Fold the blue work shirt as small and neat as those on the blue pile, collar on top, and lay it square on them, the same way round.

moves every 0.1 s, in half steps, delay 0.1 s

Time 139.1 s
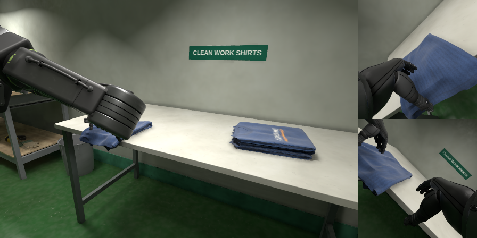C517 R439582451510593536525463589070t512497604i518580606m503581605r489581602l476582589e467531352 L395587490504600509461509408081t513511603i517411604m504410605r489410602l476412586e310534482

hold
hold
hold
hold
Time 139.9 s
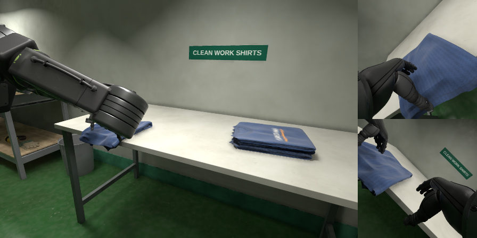C517 R439582452510593536525463589070t512497604i518580606m503581605r489581602l476582589e467531352 L395588492503600508461509408081t513511603i517411604m504410605r489410602l476412586e310534482

hold
hold
hold
hold
R492500499502502498500 L492496499502504498500t500491501i500508501m500504500r500504500l500503501
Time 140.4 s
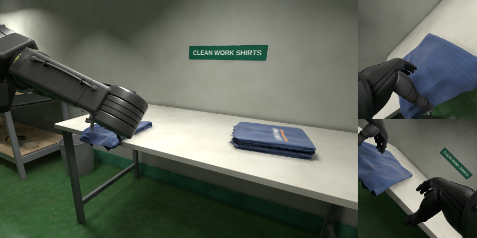C517 R439582452510593536525463589070t512497604i518580606m503581605r489581602l476582589e467531352 L395588492503600508461509408081t513511603i517411604m504410605r489410602l476412586e310534482

R486500499506504497500 L484496498506506497500i500509501m500505500r500505500l500503502e483488506
R478502498508504497500 L476494498509510495500m500505500r500505500e473486507
R476502496509506495500 L472494497511510493500m500506500r500505500e465490507
R474504497511506495500 L470494497513512491500r500504500l501504502e459494504
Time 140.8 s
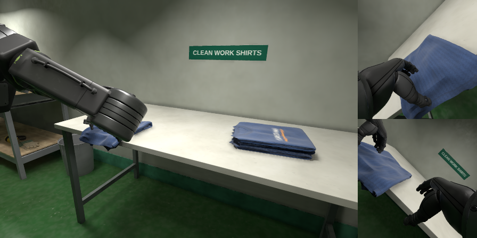C517 R437582452512591539527459587070t512497604i518580606m503581605r489581602l476582589e466534352 L393587491506599512457513411071t513502604i517420605m504416605r489416602l476415587e307532483

R472506495511508495500 L468494497513514491500
R470506497513508495500 L466494495513514491500
R468506497513508495500 L465496493515516491500
R468508497515508493500 L465496493515516489500
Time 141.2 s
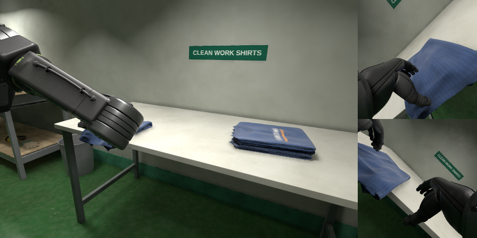C517 R433583451516588544529453583070t512497604i518580606m503581605r489581602l476582589e463539353 L388586491512597519451522416070t513502604i517420605m504419605r490419602l477419589e299531483

R468508497515510493500 L463498492517518490500
R466512497515510493500 L463500490517518488500
R466510497515510493500 L463500490517520488500
R466512499517510492500 L463500488519520488500
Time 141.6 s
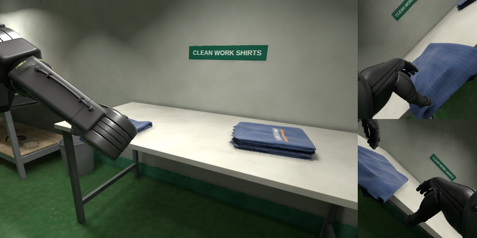C517 R428585451522584550532445578070t512497604i518580606m503581605r489581602l476582589e459547354 L382586490521594527445534424070t513501604i517420605m504419605r489419602l477419589e290532482

R466512499517512492500 L463500488521518486500
R466514501519512492500 L463502484522512484500
R466516501519512492500 L464506480524506480500e458518480
R468516501519512492500e450552501 L464510478524502478500
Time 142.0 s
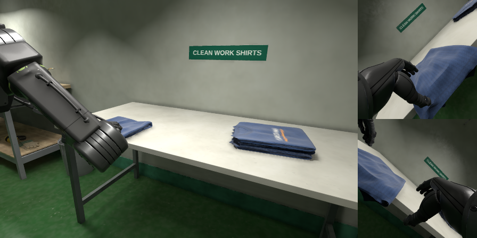C517 R423587452529577557534436569070t512497604i518580606m503581605r489581602l476582589e452555355 L377586488531588536442547433070t513501604i517420605m504419605r489419602l477419589e281534479

R470516501519512492500e444552497 L466514477526500476500
R472518503519510492500e444548495 L466518475526500476500
R474518503519508490500e446544497 L466522473526500476500e471544463
R473520505519506488500e448538499 L468524475526500476500e470550455
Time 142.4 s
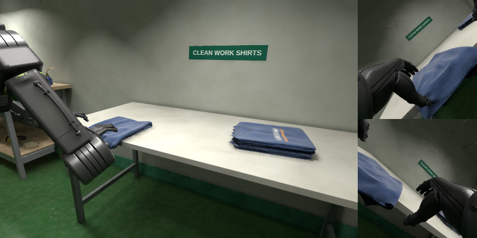C517 R419590453536569562535428560070t512497604i518580606m503581605r489581602l476582589e443563354 L372588485541577548449563442070t513501604i517420605m504419605r489419602l477419589e276539475

R475520506519504488500e450534499 L470524475526500476500e471552451
R475522506519504488500e450532499 L472524477526500476500e475550449
R476522504519502488500e452530501 L474526479526500478500e479550450
R478524504519502488500e453528504 L477526484524496480500e487550450
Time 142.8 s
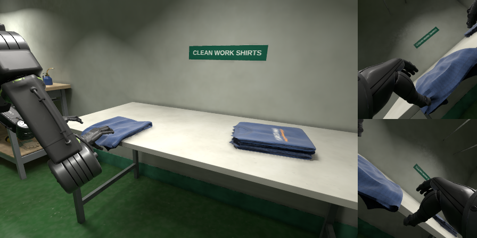C517 R415593454542559568531420551070t512497604i518580606m503581605r489581602l476582589e435568354 L367592482551564558458577452070t513502604i517420605m504419605r489419602l477419589e272547467

R478524504519502488500e455524506 L479526486524490482500e495552449
R482524504519504488500e455522508 L483524488522486484500e503552448
R482524502517504490500e455520510 L485526489519482486500e509552447
R484524502517502490500e457518510 L487526489519482488500e511552445
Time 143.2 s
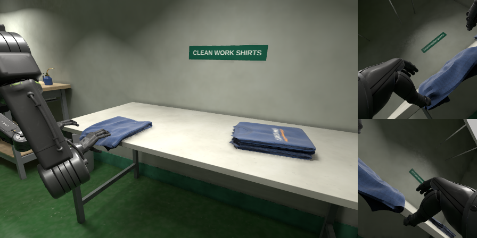C517 R411597455548547574525412540070t512497604i518580606m503581605r489581602l476582589e428572355 L364596480552549570470587461070t513501604i517420605m504419605r489419602l477419589e272555458

R484522502515502491500e459518510 L487526489517482488500e514550443
R484522502515502491500e461516510 L489524491517482488500e514548441
R486520503515502491500e463516512 L491524493515482489500e514546439
R488520503513502491500e465514513 L493522493515484491500e514544437
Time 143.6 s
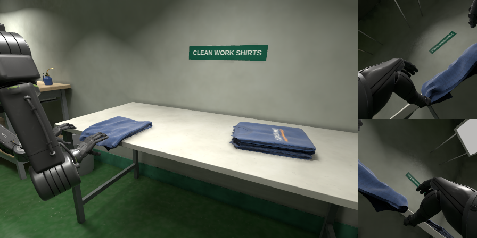C517 R409600456551539577521408533070t512497604i518580606m503581605r489581602l476582589e421575357 L363599480548540578479592466070t513501604i517420605m504419605r489419602l477419589e274563449

R490518503513502493500e467512513 L492522495513484491500e514540435
R490516501511502493500e469510511 L492520495513486493500e516534439
R490514501509500495500e471508509 L494518495511488493500e515530445
R492508499506500497500 L494512495e512520461
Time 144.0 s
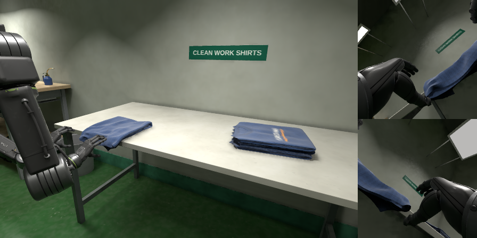C517 R408603456553532579518405527070t512497604i518580606m503581605r489581602l476582589e416576359 L361603479543532584485595471070t513501604i517420605m504419605r489419602l477419589e276569439

hold
L498502498
R500500498
hold
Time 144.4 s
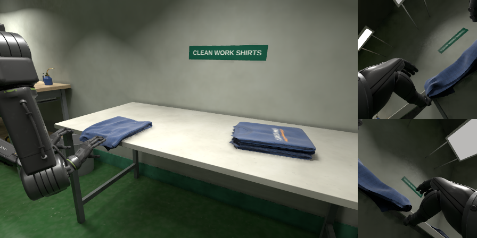C517 R407603457553531579517405525070t512497604i518580606m503581605r489581602l476582589e415577359 L361604479542531585487595472070t513501604i517420605m504419605r489419602l477419589e277570436

hold
hold
hold
R502500498 L502498498
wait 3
L500500498
hold
hold
R502500500500500498500t501495500i500506500m500506500r500506500l500504498 L500502500502500500500t500504500i500496500m500496500r500497500l500497499
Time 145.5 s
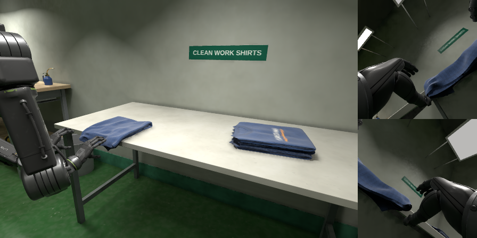C517 R408604457553531579517405525070t512497604i518580606m503581605r489581602l476582589e415577359 L361604479542531585486595472070t513501604i517420605m504419605r489419602l477419589e277571436

R506502501t501492499m500509500r501509500l500506497e492502497 L500506502502500498500t500509499i500492499m500491500r500494500l499493496e505506490
R508504503502500498500i500507499e490502497 L502508504504500498500r500494500e509508487
R510506505502498498500t500497499r500504500l500503498e488502497 L502512504504500498500i500496499r500495500e512510483
R511506507e492502501 L501514506504500498500r500497500l500497498e513510485
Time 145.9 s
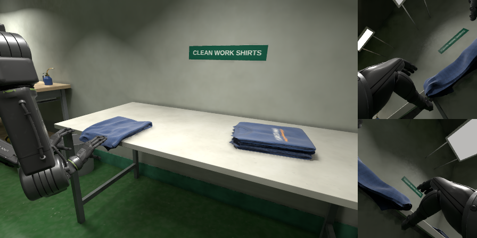C517 R409604457553530579516405525080t513490603i518588605m503589605r490590602l476587586e414577359 L362605480542529586487596474081t513510603i517412604m504411605r489412602l477415587e278572435

R513506509502498498500e492502503 L501514508504500496500r500498500e515510485
R515506510504498498500e493502505 L503514510506500497500e519510488
R515506511504498498500e493502507 L503514512506500497500e521510490
R517504514504498498500e493502509 L505514515506500497500e523510490
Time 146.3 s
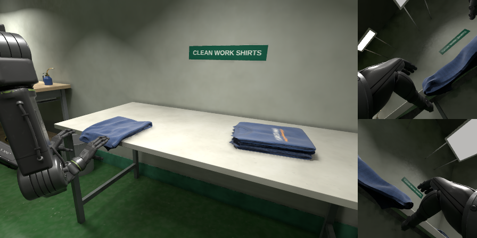C517 R411605459552528581515404523080t513490603i518589604m503590605r489590602l477585587e413577359 L362607482543525587489597477081t513510603i517411604m504410605r489410602l477415587e281573433

R516504518504498498500e493502511 L506512517506500497500e525510492
R516502520502498498500e493502513 L508510519506500497500e525508494
R514502521502498498500e492502515 L508506521506500499500e524508496
R514500523e496500518 L510504523e522506496
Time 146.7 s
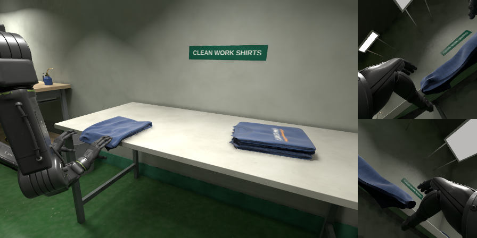C517 R414606462552526582514403522080t513490603i518589604m503590605r489590602l477586587e411578362 L363609485543522588491598481081t513510603i517411604m504410605r489410602l477415587e285575432

R516500524e498500520 L510500523e520504498
R515498528 L512498525e518504500
R515498528 L513498529e520504500
R515498530 L515498532e522506498
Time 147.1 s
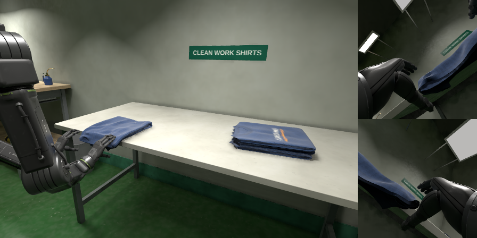C517 R416606467551525582513403521080t513490603i518589604m503590605r489590602l477586587e411578366 L365609489543521588491598481081t513510603i517411604m504410605r489410602l477414587e289575432

R515498530 L515500532e526506497
R515498532 L517498532e527508495
R515498530 L517498532e531506495
R515498530 L517498532e530504503
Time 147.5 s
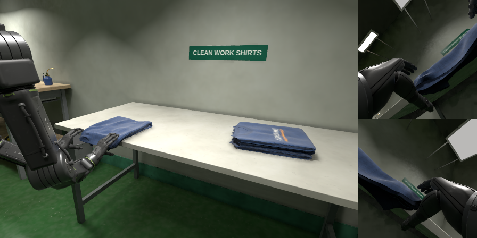C517 R419606472551525582513403521080t513490603i518589604m503590605r489590602l477586587e411578370 L368609495543521588491598481081t513510603i517411604m504410605r489410602l477414587e293576431

R513498529e509496531 L515500532e529502511
R511498527 L515500530
R512500525 L515498530
R510498523 L514498525
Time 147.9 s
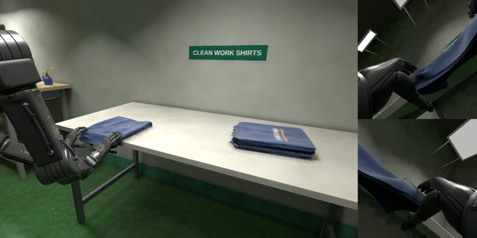C517 R421606477551525582513403521080t513490603i518589604m503590605r489590602l477587586e412577375 L370609500543521588491598481081t513510603i517411604m504410605r489410602l477414587e297576433

R508500519 L512498523
R505498513
L503498506
hold
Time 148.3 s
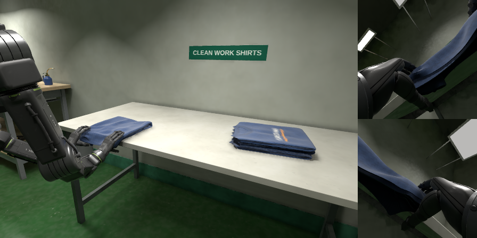C517 R422606480551525582513403522080t513490603i518589604m503590605r489590602l477587586e413577378 L372609504543521588491598481081t513510603i517411604m504410605r489410602l477413586e299576435

R500498500 L500498500
hold
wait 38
Rt500502501i500498501m500498500r500497500l500499500 L500496498t500498501i500502501m500502500r500502500l500501500
R498498498t500504501i500496501m500497500l500498501 Lt500496501i500504501m500505500r500504500l500502501
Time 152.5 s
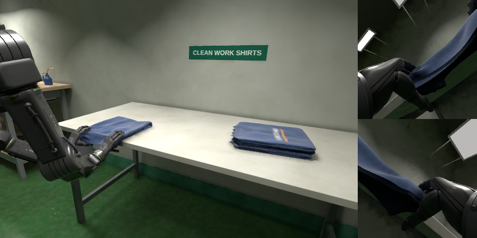C517 R422606480551525582513403522080t513490603i518589604m503589605r489589602l477586587e413577378 L372609504543521588490598481081t513510603i517411604m504411605r489410602l477414587e300576435

R498496496t500507501i500495501m500499500r500493500l500496502 L498494496t500496501i500504501r500504500
Rt500511502i500495501m500499500 L498494496t500495501i500505501r500502500l499501501
Rt500503500i500497500m500495500r500497500 L498492496t500495501r500506500l499502501
R498496496i500496500r500497500l499500500 Lt500487502i500507501m500503500r500507500l500503502
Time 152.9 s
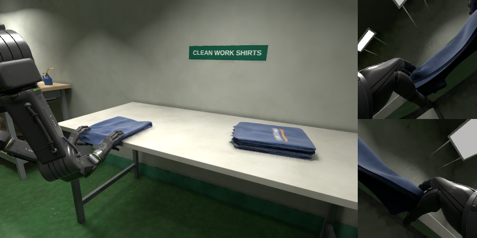C517 R422606480551525582513403522073t513498605i518582606m503586605r489583602l477581590e413577377 L372608503543521588490598481076t513504605i517417605m504415605r489416602l477418589e299576435

Rm500495500 L498492498t500480501i500510501m500506500r500506500
Rt500500499i500496500m500495500r500496500l500499501 L498494498t501479500i500511501m500507500r500503500
R498496498t500502499m500495500r500497500 L498494498t501484498i500509500m500506500r500503500l500502501
R498496498t500505500i500496500m500495500r500496500l500498501 L498494496t501488497i500509499m500507500r500506500l500504501
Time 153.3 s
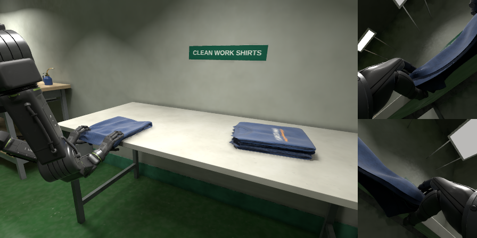C517 R422605479551526582513403522068t513498604i518578605m503579605r489579602l477579590e413577377 L372608503543521588490598481044t513482605i517429606m504422605r490422602l477422591e298576434

R498496496t500506500m500496500r500496500l500498501 L498492496t500491497i500511498m500512499r500511500l500509501
R498496496t500506501i500498500m500498500r500494500l500495501 Lt500497499i500508499m500510500r500512500l499509501
Rt500514500i500493500m500496500r500494500l500494501 L498494498t499504500i500502499m500504500r500506500l499503500
R498496498t501521499i500488500m500494500r500495500 L498494498t499509501i500498500m500501500l500501500
